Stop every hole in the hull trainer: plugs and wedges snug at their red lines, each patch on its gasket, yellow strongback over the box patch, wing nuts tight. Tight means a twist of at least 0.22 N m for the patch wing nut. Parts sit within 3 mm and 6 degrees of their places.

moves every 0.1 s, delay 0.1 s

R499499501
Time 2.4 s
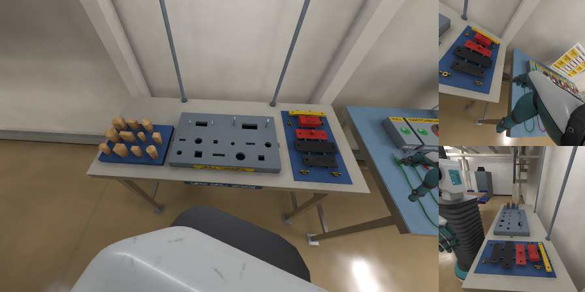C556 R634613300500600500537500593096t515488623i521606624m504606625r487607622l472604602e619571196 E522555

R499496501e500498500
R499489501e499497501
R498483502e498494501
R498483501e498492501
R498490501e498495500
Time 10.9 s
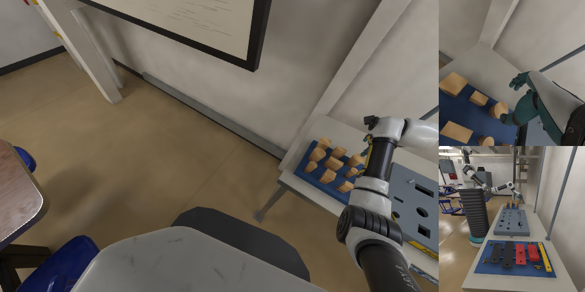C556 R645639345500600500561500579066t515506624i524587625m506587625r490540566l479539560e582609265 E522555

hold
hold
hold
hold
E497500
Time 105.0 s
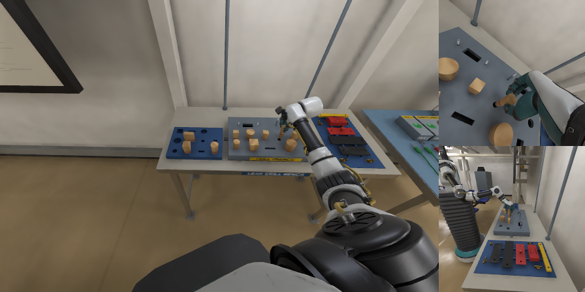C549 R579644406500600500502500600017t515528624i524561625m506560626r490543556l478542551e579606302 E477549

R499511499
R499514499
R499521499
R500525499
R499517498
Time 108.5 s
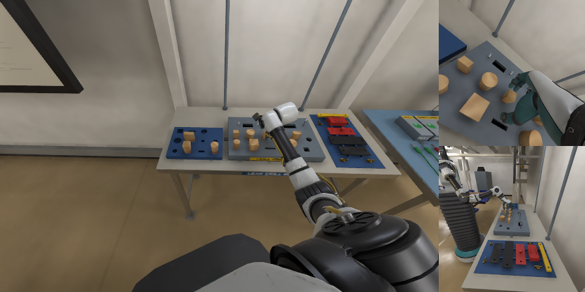C549 R549646400500600501494499600060t515509625i524584625m506584625r490540566l479539559e563618299 E477549

R440499486500493501500
R439498486500493500500
R440498487500493500500
R440499487500493500500
R440499487500494500500
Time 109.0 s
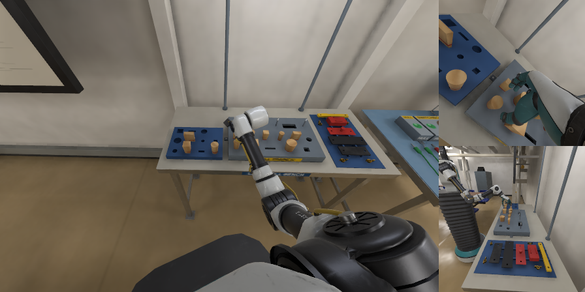C549 R518646393500600501482499598060t515509625i524584625m506584625r490540566l479539559e539625296 E477549

R442499487499495500500
R447501488499496500500
R457504490500497500500
R471509492
R484508495
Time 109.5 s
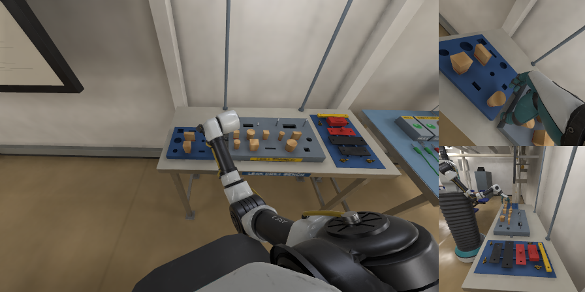C549 R494648388500600500476500597060t515509625i524584625m506584625r490540566l479539559e519624291 E477549

hold
hold
hold
R500504499t500505500i500495500m500495500
R500511499
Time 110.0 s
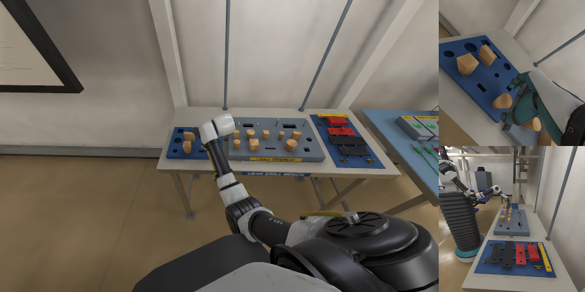C549 R493650388500600500476500597058t515510625i524583625m506583625r490540566l479539559e517624290 E477549

R500515499i500495500m500495500
R500515499t500504500i500495500m500495500
R500509499t500504500i500495500m500495500
Rt500504500i500495500m500495500
R499498499t500504500i500495500m500495500
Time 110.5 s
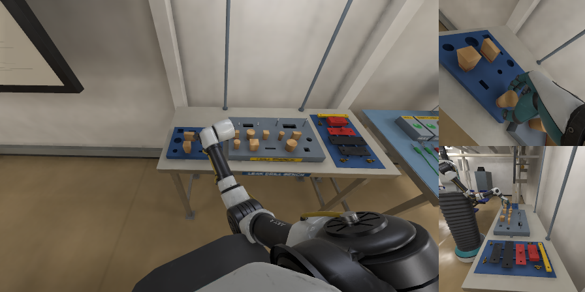C549 R493657388500600500476500597043t515517625i524575625m506574625r490540566l479539559e518625289 E477549

Rt500504500i500495500m500495500
Rt500505500i500495500m500495500
Rt500505500i500495500m500495500
Rt500505500i500495500m500495500
Rt500502500i499499500m500499500
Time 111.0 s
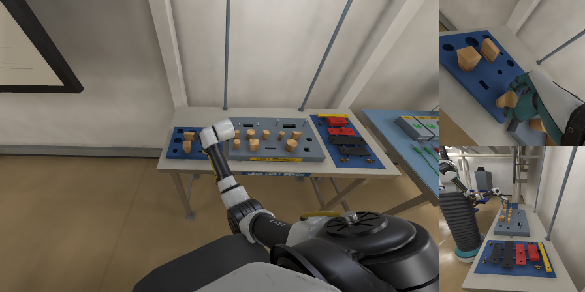C549 R493656388500600500476500597032t515521625i524568626m506568626r490540566l479539559e518625289 E477549

Rt500508498i499497499m500497498r500500499l500500499
Rt501515496i499494498m500494497r500500497l500500497
Rt501519495i499491498m500492497
Rr500500497l501500497
Rm499491497r500500497
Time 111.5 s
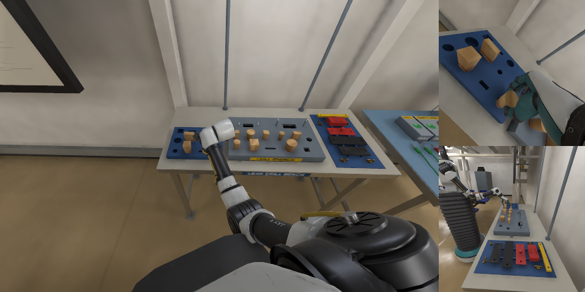C549 R493656388500600500476500597029t515524624i524568625m507568625r490540563l479539556e518625289 E477549

R500490499t502517496l501501498
R500477499r500500497l500500498
R500460499
R501447499r500501497l500500498
R513446501
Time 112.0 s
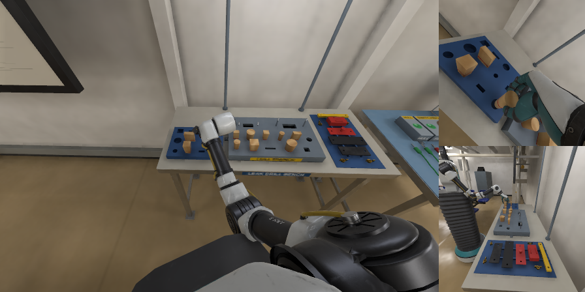C549 R493643388500600500476499597029t515523624i524568626m506567625r490540559l479539553e517623292 E477549

R533455504500502500500
R551469506500503500500i499491498r500501499l500501499
R560485507499505500500
R564495507499507500500
R565498507500508500500r499501499l500501499
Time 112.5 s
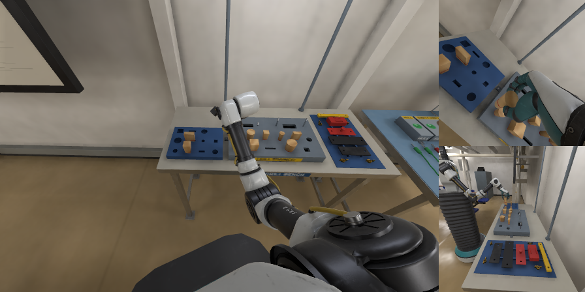C549 R518630391500600500483500599029t515523624i524568626m506567625r490541557l478541552e538621301 E477549

R563497508501508500500
R563497508500509500500
R562498507500510500500
R563498507500511500500
R564498508501510500500
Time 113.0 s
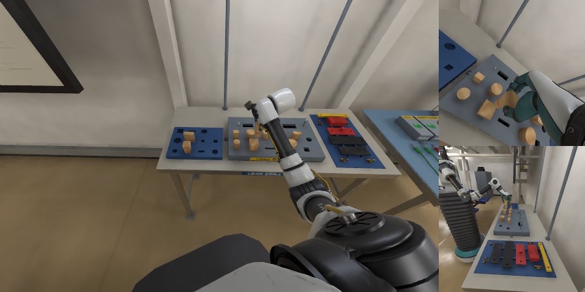C549 R551630396500600500500500600029t515523624i524568626m506567625r490542556l478542551e569614301 E477549

R564498508501510500500
R564498507500510500500
R563498507500510500500
R563497508500510499500
R563498508500509499500
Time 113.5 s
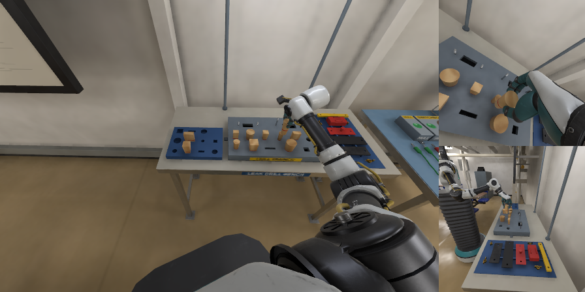C549 R584630401499600500517500599029t515523624i524568626m506567625r490542556l478542551e589600299 E477549

R564499508501508499500
R563501508501507500500
R558509507501505500500
R548521505500503499500
R531529503
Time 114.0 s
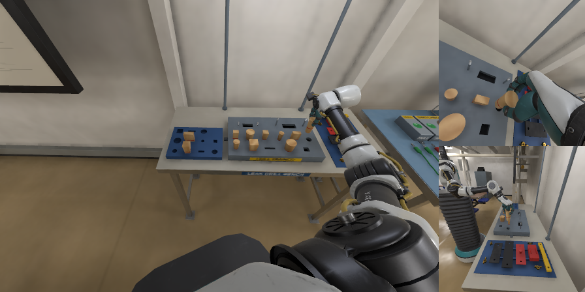C549 R615634406499600500528500596029t515523624i524568626m506567625r490542556l478542551e591592303 E477549

R513529501
R501520499
R497509498
R498501498
hold
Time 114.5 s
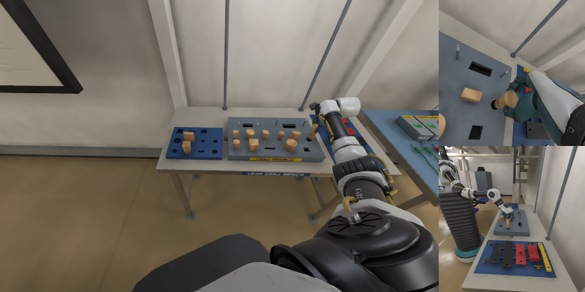C549 R619644406500600500528500596029t515523624i524568626m506567625r490542556l478542551e587594306 E477549

hold
R498500498501500502500t501520495i498489497m500491497r500501500
R498502498502500503500t501525493i498487496m500489496
R499503498i498486496m500488496
R499504498500500501500t502526492
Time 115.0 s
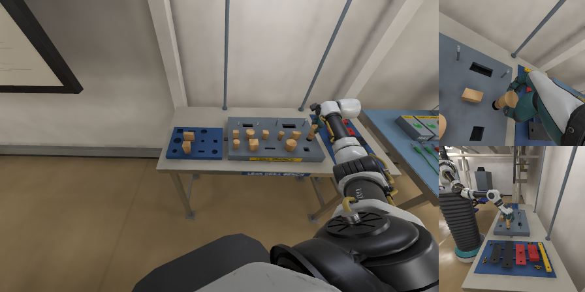C549 R619645406497600502528499596029t514524624i524567625m506567625r490543556l478542551e587594305 E477549

R498507498t503526492
R498511498
R499519498
R499523498
R498515498
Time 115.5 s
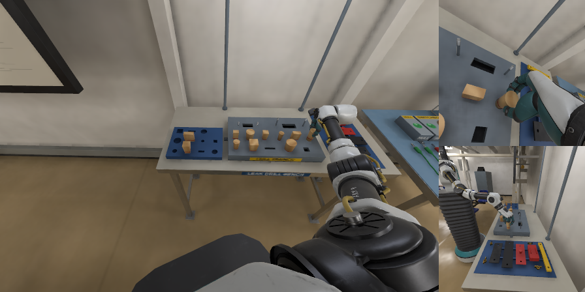C549 R619654406496600501528500596028t514524624i524567625m506567625r490543556l478542551e583596308 E477549

R498504498
hold
hold
R499497498
R499496498
hold
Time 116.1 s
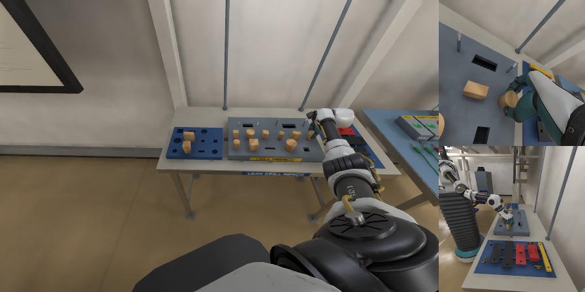C549 R619655406497600501528500596028t514524624i524567625m506567625r490543556l478542551e582596309 E477549

Rt504526492
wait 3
R499497498t503520495i498489497m500491497
R499499498t501507499i499496499m500497499
Rt500499500i500501500m500501500
Rt500497500i500503500m500503500
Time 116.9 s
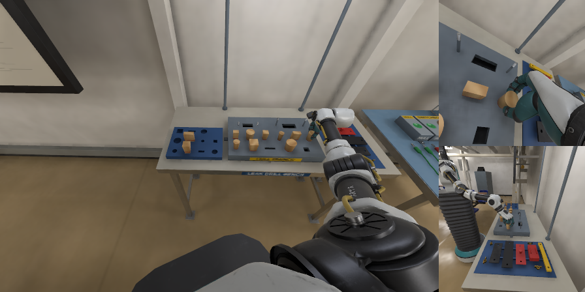C549 R619655407497600501528500596031t514522625i524568625m506568626r490543556l478542551e582596309 E477549

Rt500496500i500505500m500505500
Rt500489500i500513500m500514500r500498503l500499504
Rt500492500i500510500m500511500r500497504l500499503
Rr500498506l501498506
R498497498t501500500l500500503
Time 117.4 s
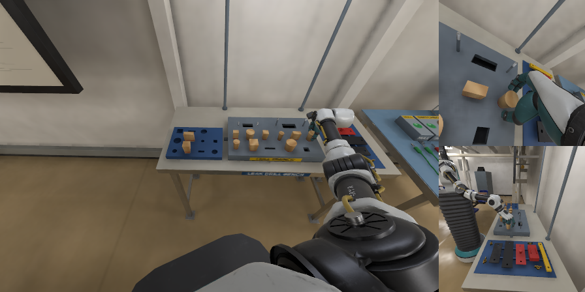C549 R619655406497600501528500596053t514512624i524580626m506581626r490540561l478540555e582596309 E477549

Rl500500503
Rr500500502
Rr500500502l501500502
Rr500500502
R498498497r500500502
Rl500499501
R498497497
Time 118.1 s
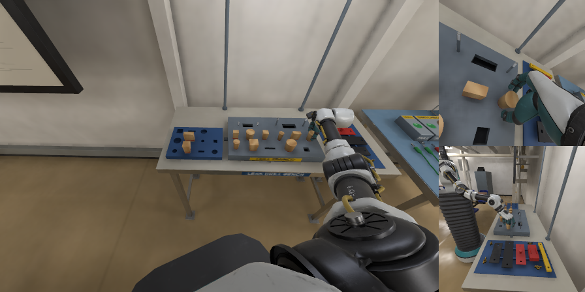C549 R618655406497600501528500596053t515513625i524581626m506581626r490540566l479540559e582596308 E477549

hold
hold
hold
Rt500505500i500495500m500495500
hold
Rt500505500i500495500m500495500
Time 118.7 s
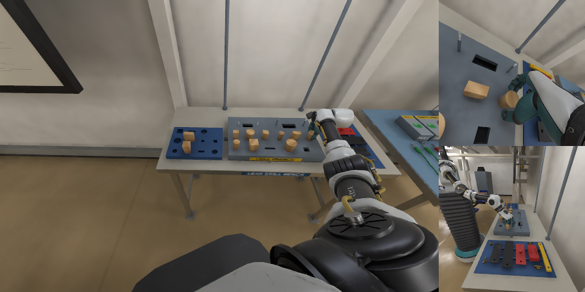C549 R618655406497600501528500596046t515516625i524577626m506577626r490540566l478539560e582596308 E477549

Rt500504500i500495500m500494500
Rt500504500i500494500m500494500
Rt500504500i500494500m500494500
Rt500504500i500494500m500494500
Rt500505500i500494500m500494500
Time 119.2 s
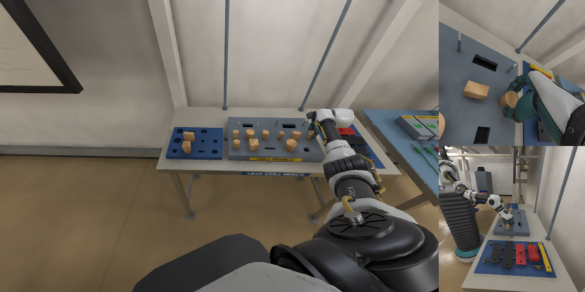C549 R618655406497600501528500596032t516522625i524569626m506569626r490540566l478539560e582596308 E477549

Rt500502499i499499499m500499499
Rt500508498i499496499m500497498r500500499l501500499
Rt501515496i499494498m500494497r500500497l501500497
Rt501518496i499491498m500492497
Rr500500497l501500497
Rm500491497r500500497
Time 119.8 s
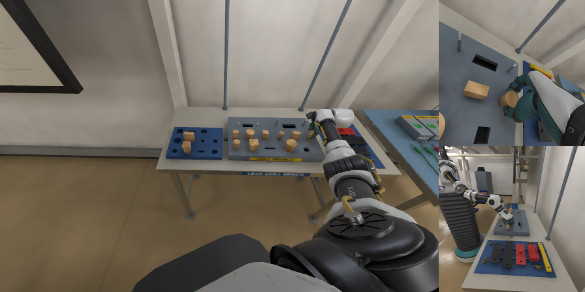C549 R618655406497600501528500596029t516524624i524567625m506568625r490540563l479539557e582596308 E477549

Rl501501498
Ri498491498r500500497l500500498
hold
Rt501513497i499493498m500494498l500500499
Rt500504499i500498499m500498499r500500501
Rt500499500i500501500m500501500l501500501
Rt500497500i500503500m500503500
Rt500495500i500505500m500505500
Rt500492500i500510500m500509500r500500502l500500502
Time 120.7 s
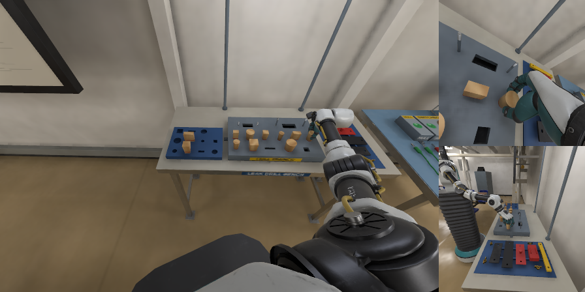C549 R618655406497600501528500596034t516521624i524570625m506570625r490540561l479539555e582596308 E477549

Rt500495500i500508500
Ri500504500r500500502
Rr500500502l500500502
Rr500500502
Rr500500502l500500502
Rt500501500l500500502
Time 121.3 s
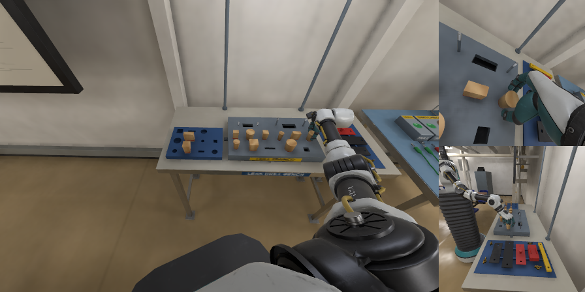C549 R618655406497600501528500596048t515515624i524578625m507578625r490540565l479539559e582596308 E477549

Rr500501501
Rr500501501
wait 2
Rt500505500i500495500m500495500
hold
Ri500495500m500495500
Rt499504500i500495500m500495500
Ri500495500m500495500
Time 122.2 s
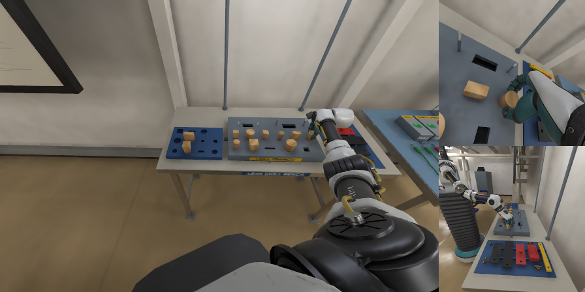C549 R618655406497600501528500596037t515520624i524573625m506573625r490540566l479539560e582596308 E477549

Rt500504500i500495500m500495500
Rt500499500i500495500m500495500
Rt500502500i499498500m500499500
Rt501510498i499496499m500497498r500500498l500500499
Rt501517496i499494498m500494497r500500497l501500497
Rt501518496i499492498m499493498
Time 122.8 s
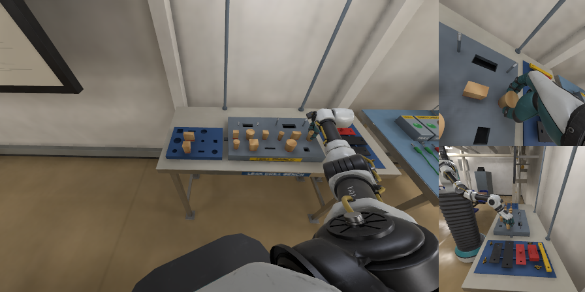C549 R618655406497600501528500596030t515523624i524568626m507568625r490540565l479539559e582596308 E477549

Rt501518496i499491498m499492498r500500497l501501497
Rt501517496r500500497
Rm500492497l500500498
Rr499500497l500500498
Rt501513497i499493498m500494498r500500498
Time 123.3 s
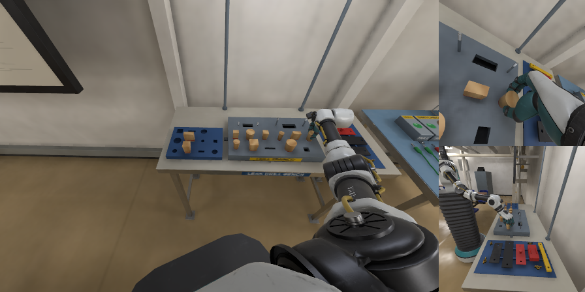C549 R618655406497600501528500596029t515523624i524567626m506567625r490540559l479540554e582596308 E477549

Rt500504499i500498499m500498499r500500501l500501500
Rt500499500i500501500m500501500l500500501
Rt500497500i500503500m500503500
Rt500496500i500505500m500505500
Rt500492500i500510500m500510500r500500502l500500502
Rt500495500m500508500r500500503
Ri499504500m500504500r500501503
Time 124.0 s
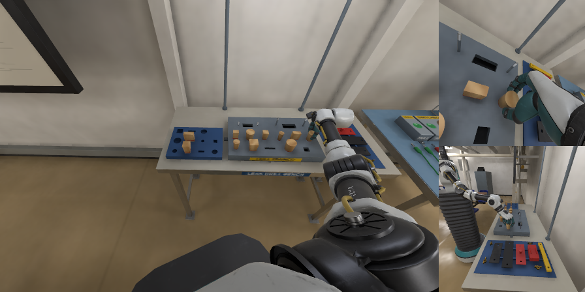C549 R618655406497600501528500596045t515516624i524576625m506576625r490540562l478540556e582596308 E477549

Rr500500502l500500502
Rr500500502
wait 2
Rt500505500i500495500m500495500l501499501
hold
Rt500505500i500495500m500495500
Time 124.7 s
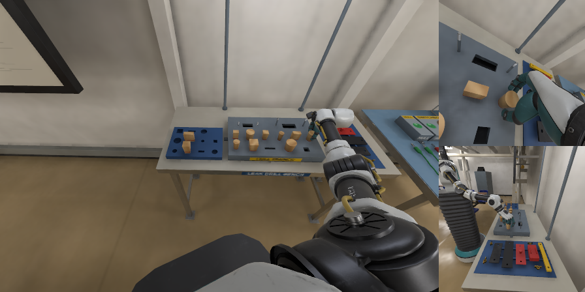C549 R618655406497600501528500596043t515517624i523575625m506575625r491540565l479539559e582596308 E477549

Rt500504500i500495500m500495500
Rt500504500i500495500m500495500
Rt500504500i500495500m500495500
Rt500499500i500495500m500495500
Rt500501500i500499500m500499500
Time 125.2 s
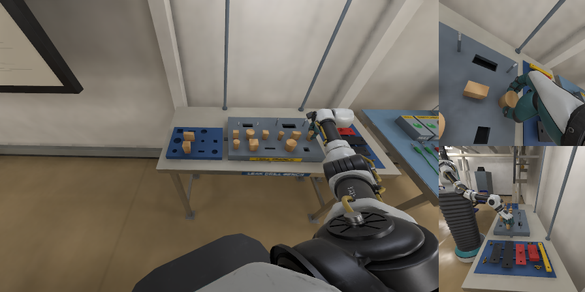C549 R618655406497600501528500596032t515521625i524568626m506568626r491540565l479539559e582596308 E477549

Rt501508499i500497499m500498499
Rt501516497i499494498m500495498r500500497l500500497
R499497497t501518495i499492497m500493497
Rt501517496r500500497
Rt501517496i499490498m500491497r499500497l501501498
Rl501501498
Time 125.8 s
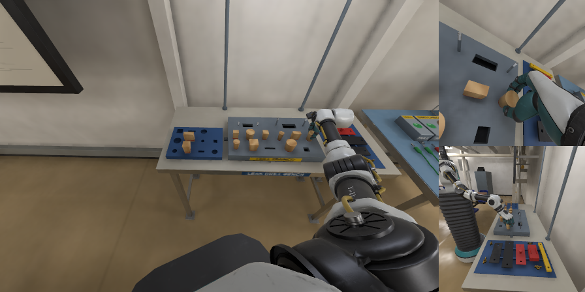C549 R618655406497600501528500596029t515524624i524568625m506567625r490540562l479540556e583596308 E477549

Rr500500497l500501498
hold
Rr500501497l500500498
hold
Rl500501498
hold
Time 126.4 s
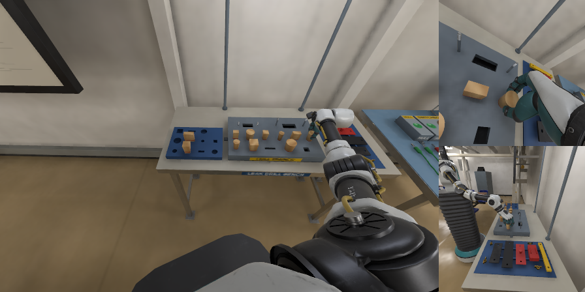C549 R618655406497600501528500596029t515523624i524567626m506567625r490541557l478541552e583596308 E477549

R499496498r500501499
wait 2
Rt500509498i499495499m500496499
Rt500501500i500501500m500501500
Rt500498500i500502500m500502500
Rt500496500i500504500m500504500
Rt500492500i500510500m500510500r500499502l500499501
Rl500499504
Rt500497500i500505500r500499506l500499503
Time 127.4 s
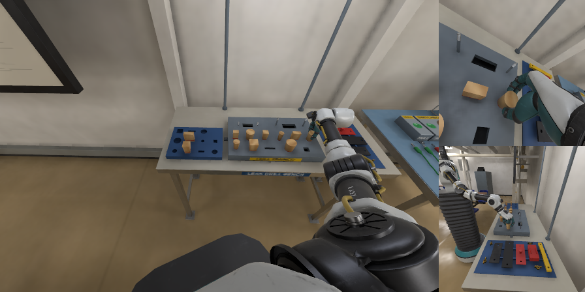C549 R619655406497600501528500596044t515516625i524575626m506575625r490541558l478541552e583596308 E477549

Rr500499504l501498503
Rt500501500l501498503
Rr500500502l501499503
Rr500500502
Rr500500502l500500502
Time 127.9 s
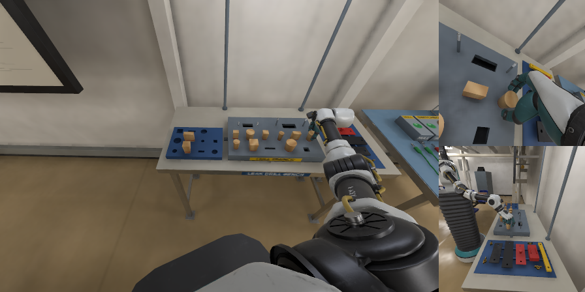C549 R619655406497600501528500596048t515515625i524578626m506578625r490540564l479539558e583596308 E477549

Rr500500502
hold
Rl500501501
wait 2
Rt500505500i500494500m500495500r500500501
R498498497
Rt500505500i500494500m500495500
Rt500505500i500494500m500495500
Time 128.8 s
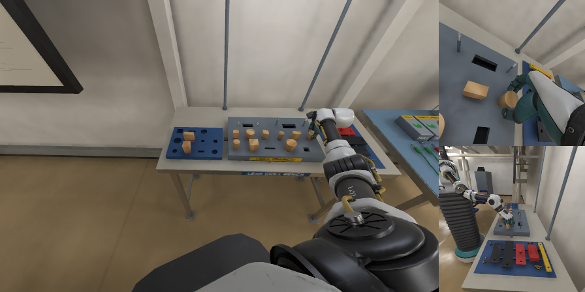C549 R618655406497600501528500596039t515519625i524573626m506574625r490540566l479539560e583596308 E477549

Rt500504500i500494500m500495500
Rt499505500i500493500m500495500
Rt499500500i499498500m500495500
Rt500493500i499511499m500510500
Rt500492499i499513498m500513499
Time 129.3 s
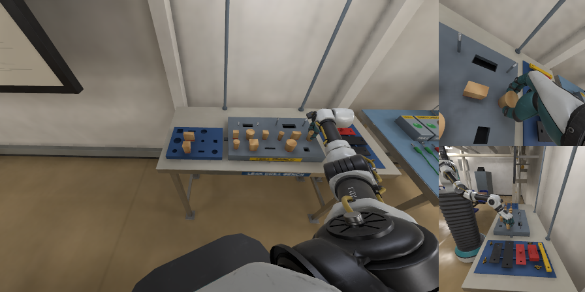C549 R618655406497600501528500596035t515520625i524570626m506570626r490540566l479539560e583596308 E477549

Ri500510499
Rt500498500i500502500m500502500
Rt500501500
Rt500501500i500498500m500498500
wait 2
Rt500505500i500495500m500495500
hold
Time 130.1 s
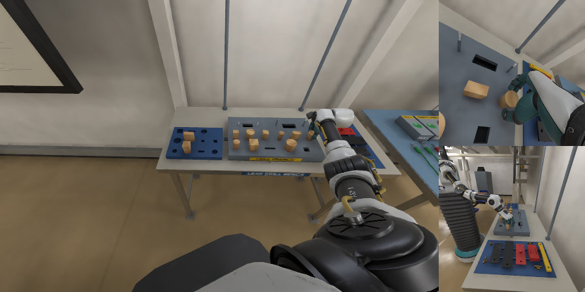C549 R618655406497600501528500596048t515516624i524578625m506578625r490540566l479539560e583596308 E477549

Ri500496500m500495500
Rt500504500i500496500m500495500
Rt500504500i500496500m500495500
Rt500504500i500496500m500495500
Rt500499500i500496500m500495500
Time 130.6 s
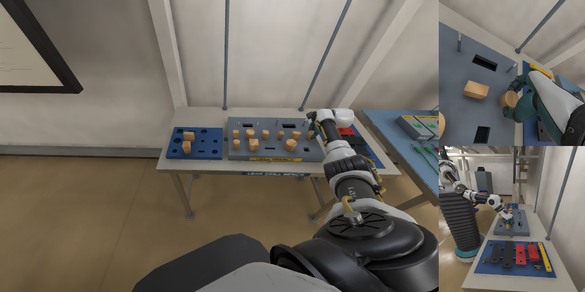C549 R618655406497600501528500596033t515522624i524570625m506570625r490540566l479539560e583596308 E477549

Ri500496500m500501500
Rt500507499i500499500m500498499r500500499l500500499
Rt501514497i499496499m500495498r500500497l500500497
Rt501519496i499493498m500492497l501500497
Rt501517496i499492498r500500497
Rt501517496i499491498m499491497r500500497l501501498
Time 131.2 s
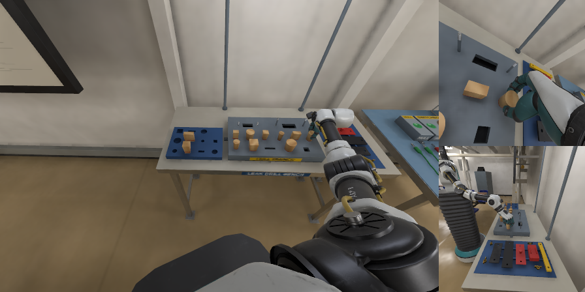C549 R618655406497600501528500596029t515524624i524569625m507568625r491540563l479539557e583596308 E477549

Rl500500498
Rr500500497l500500498
R499497498l500500498
Rr500500497l500501498
Rt501513497i499494498m500494498
Rt500504499i500498499m500498499r500500501l500500501
Rt500499500i500501500m500501500
Rt500497500i500503500m500503500
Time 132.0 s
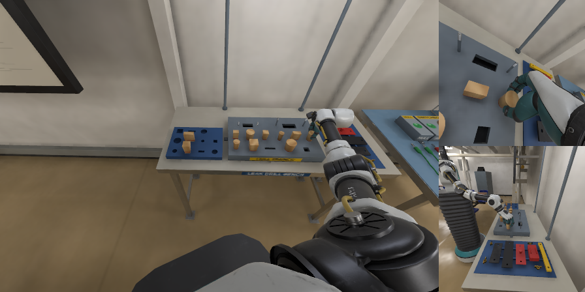C549 R618655406497600501528500596031t515523624i524569625m506568625r491540559l479540554e583596308 E477549

Rt500496500i500505500m500505500
Rt500492500i500508500m500509500r500500502l500499502
Rt500495500l500499504
Rr500500502
Rr500500502
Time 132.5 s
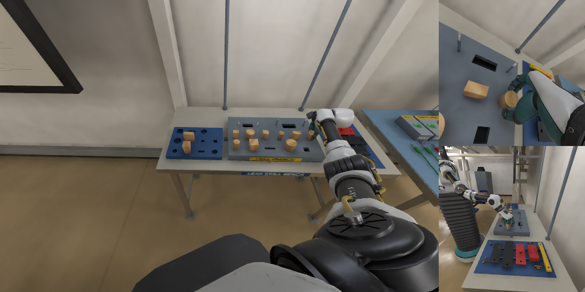C549 R618655406497600501528500596047t515515624i524577625m506578625r491540562l478539557e583596308 E477549

Rl501500502
Rr499500502
Rr499500502l500500501
hold
Rr500500502
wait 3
Rt500505500i500496500m500496500
hold
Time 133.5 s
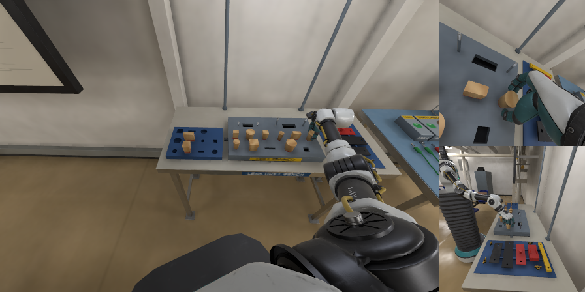C549 R618655406497600501528500596046t515516624i524577625m506577625r490540566l478539560e583596308 E477549

Rt500505500i500496500m500496500
Rt500504500i500496500m500496500
Rt500504500i500496500m500496500
Rt500504500i500496500m500496500
Rt500499500i500496500m500496500
